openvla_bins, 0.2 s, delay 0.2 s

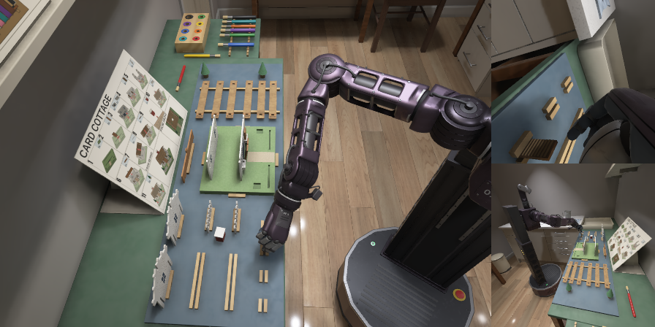R 50 191 861, -46 51 73, -7 80 -60, 17, tips 13 18 104, 13 60 106, 5 36 62, -8 34 55, -18 33 50. Base. Camera 877, -5 -60 -80

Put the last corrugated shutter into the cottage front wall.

128 129 129 128 128 128 55 128 128 128 128 128 128 128 128 128 128 128 128 128 128 128 128 128 128
